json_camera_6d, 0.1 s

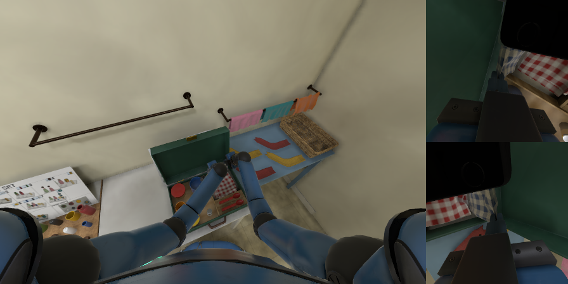R 88 128 950, -32 19 93, -41 -91 4, 3. L -12 170 915, -20 13 97, 42 91 -4, 3. Base. Head 0 50. Camera 982, 0 -62 -78
{"right": {"position": [0.088, 0.128, 0.950], "rotation": [-0.854, 0.371, -0.366, -0.413, -0.910, 0.041], "gripper": 0.003}, "left": {"position": [-0.012, 0.170, 0.915], "rotation": [0.885, -0.398, 0.242, 0.418, 0.908, -0.036], "gripper": 0.003}, "base": [0.000, 0.000, 0.000], "head": [0.002, 0.874]}

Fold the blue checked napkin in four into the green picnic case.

{"right": {"position": [0.095, 0.143, 0.946], "rotation": [-0.872, 0.352, -0.341, -0.393, -0.918, 0.058], "gripper": 0.000}, "left": {"position": [-0.007, 0.187, 0.914], "rotation": [0.901, -0.371, 0.227, 0.394, 0.916, -0.067], "gripper": 0.004}, "base": [0.000, 0.000, 0.000], "head": [-0.001, 0.874]}
